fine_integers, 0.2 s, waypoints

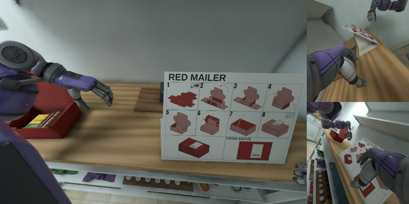R 351 -241 127, 16 47 -87, 27 83 50, 67, tips 15 6 124, 21 88 126, 4 88 125, -13 88 121. L 350 351 137, 11 -18 -98, -51 84 -21, 74, tips 15 -3 124, 21 -91 125, 4 -91 125, -13 -92 122. Base. Head 26 40. Camera 183 37 394, 69 33 -64, 43 -90 0
35110,-24096,12664,4670,29153,7735,6658,1452,621,12426,2074,8791,12563,380,8765,12495,-1287,8822,12110,35036,35088,13742,-8229,29584,-3145,7365,1500,-268,12433,2135,-9128,12543,392,-9137,12532,-1293,-9175,12168,0,0,0,4493,6990

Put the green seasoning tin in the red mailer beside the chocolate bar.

35093,-24131,12693,4658,29159,7740,6647,1459,597,12424,2050,8768,12559,384,8783,12497,-1284,8840,12110,34961,35176,13736,-8203,29623,-3116,7381,1476,-344,12431,2130,-9148,12541,396,-9086,12533,-1289,-9195,12167,3521,-5031,-1680,4434,6988
